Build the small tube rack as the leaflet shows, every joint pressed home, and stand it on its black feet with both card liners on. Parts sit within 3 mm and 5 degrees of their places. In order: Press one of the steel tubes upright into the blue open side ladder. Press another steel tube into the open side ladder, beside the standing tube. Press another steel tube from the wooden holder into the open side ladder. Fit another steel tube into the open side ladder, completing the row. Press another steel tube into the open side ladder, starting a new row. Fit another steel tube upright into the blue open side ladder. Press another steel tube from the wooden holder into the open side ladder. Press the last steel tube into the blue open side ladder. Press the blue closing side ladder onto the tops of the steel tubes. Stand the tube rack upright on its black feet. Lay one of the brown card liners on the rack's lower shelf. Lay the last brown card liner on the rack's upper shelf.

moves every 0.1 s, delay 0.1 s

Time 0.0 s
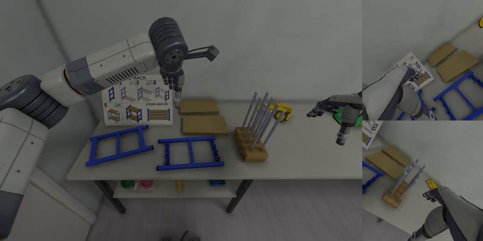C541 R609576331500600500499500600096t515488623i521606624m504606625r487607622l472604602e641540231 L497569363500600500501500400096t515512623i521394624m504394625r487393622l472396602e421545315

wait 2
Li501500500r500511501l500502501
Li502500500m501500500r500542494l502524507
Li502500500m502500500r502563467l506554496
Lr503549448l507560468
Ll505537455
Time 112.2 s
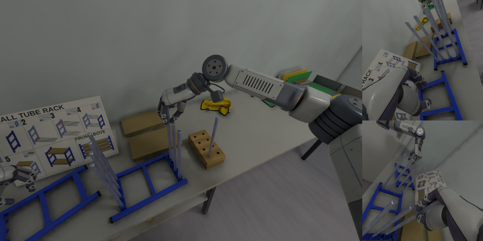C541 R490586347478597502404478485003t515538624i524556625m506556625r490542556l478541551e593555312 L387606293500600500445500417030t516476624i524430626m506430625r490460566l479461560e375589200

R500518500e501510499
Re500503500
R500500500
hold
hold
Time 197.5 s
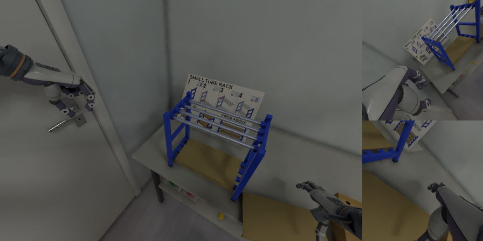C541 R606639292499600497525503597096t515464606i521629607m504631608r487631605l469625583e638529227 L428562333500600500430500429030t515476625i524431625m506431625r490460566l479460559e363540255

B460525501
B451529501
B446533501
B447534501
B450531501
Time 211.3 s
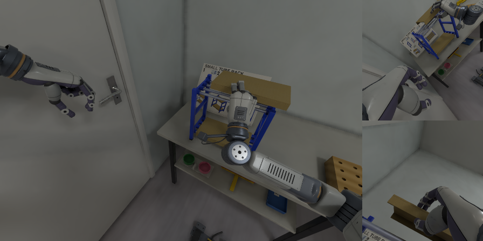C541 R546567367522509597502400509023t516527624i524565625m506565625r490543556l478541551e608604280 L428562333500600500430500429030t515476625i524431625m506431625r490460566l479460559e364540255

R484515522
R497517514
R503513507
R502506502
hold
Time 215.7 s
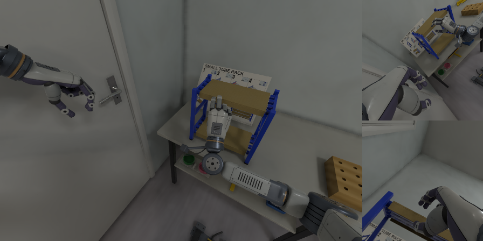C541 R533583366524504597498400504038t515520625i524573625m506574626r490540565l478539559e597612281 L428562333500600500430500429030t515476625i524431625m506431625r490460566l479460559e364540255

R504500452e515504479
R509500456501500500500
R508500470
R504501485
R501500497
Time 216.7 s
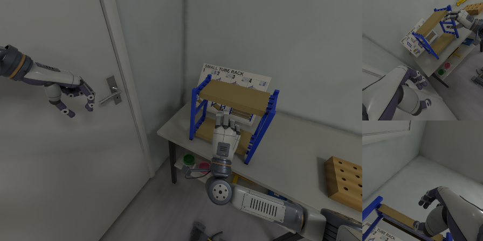C541 R535583346524503597498400504038t515520625i524573625m506574626r490540566l478539559e603615272 L428562333500600500430500429030t515476625i524431625m506431625r490460566l479460559e364540255

hold
hold
hold
hold
hold
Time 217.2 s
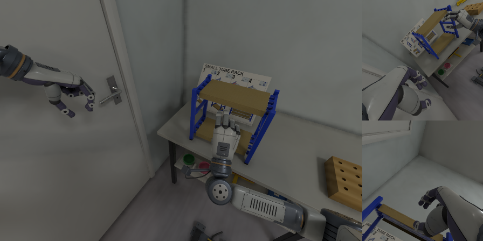C541 R535583346524503597498400504038t515520625i524573625m506574626r490540566l478539559e603615272 L428562333500600500430500429030t515476625i524431625m506431625r490460566l479460559e364540255

done
